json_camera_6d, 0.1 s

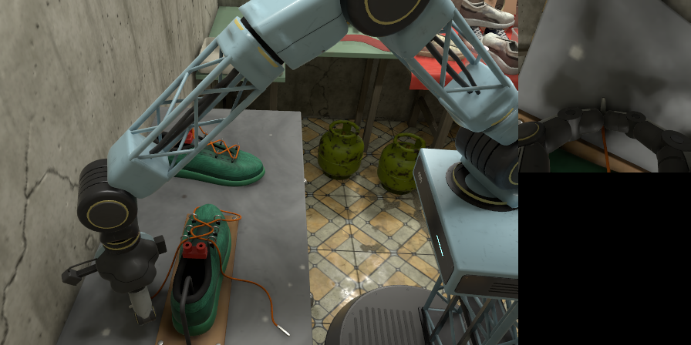R -222 244 783, 0 76 65, -43 -58 69, 0, tips 0 -13 157, 30 122 159, 0 8 159, -30 122 160. Camera 701, 1 -76 -65
{"arm": {"position": [-0.222, 0.244, 0.783], "rotation": [-0.902, 0.277, -0.332, -0.432, -0.585, 0.686], "gripper": 0.000, "thumb": [0.000, -0.013, 0.157], "index": [0.030, 0.122, 0.159], "middle": [0.000, 0.008, 0.159], "ring": [-0.030, 0.122, 0.160]}}

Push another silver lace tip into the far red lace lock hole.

{"arm": {"position": [-0.221, 0.247, 0.784], "rotation": [-0.902, 0.278, -0.332, -0.433, -0.579, 0.691], "gripper": 0.000, "thumb": [0.000, -0.012, 0.157], "index": [0.030, 0.114, 0.165], "middle": [0.000, 0.004, 0.158], "ring": [-0.030, 0.117, 0.163]}}
